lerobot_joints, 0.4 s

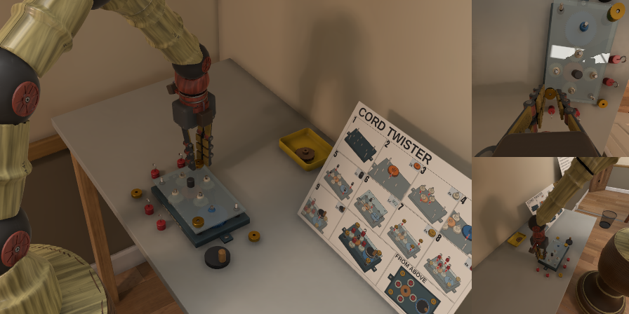R joints -32 24 33 85 0 37 110, 536 319 67, 1 1 -100, -98 -21 -1, 24. Torso joints 247. Base. Camera 42 -740 1034, 38 67 -64, 87 -50 -1
{"j1.pos": -32.2, "j2.pos": 24.2, "j3.pos": 32.8, "j4.pos": 85.0, "j5.pos": 0.1, "j6.pos": 37.0, "j7.pos": 110.0, "grip.pos": 18, "t1.pos": 247.0, "forward.pos": 0.0, "left.pos": 0.0, "turn_left.pos": 0.0}

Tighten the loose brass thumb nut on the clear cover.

{"j1.pos": -32.1, "j2.pos": 24.6, "j3.pos": 32.0, "j4.pos": 85.6, "j5.pos": 0.1, "j6.pos": 36.9, "j7.pos": 110.0, "grip.pos": 27, "t1.pos": 247.0, "forward.pos": 0.1, "left.pos": 0.0, "turn_left.pos": 0.0}
